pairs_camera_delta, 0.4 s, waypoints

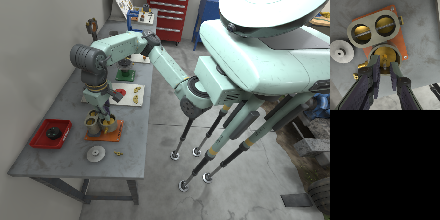R -237 15 596, -11 63 77, 31 -71 63, 17. Base. Camera 1500, 11 -63 -77

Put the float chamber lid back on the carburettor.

position x=-14 y=+28 z=-60 rotation rx=+0.1 ry=+0.0 rz=+0.0 grip=+21 | base forward=+0 left=+0 turn_left=+0.0
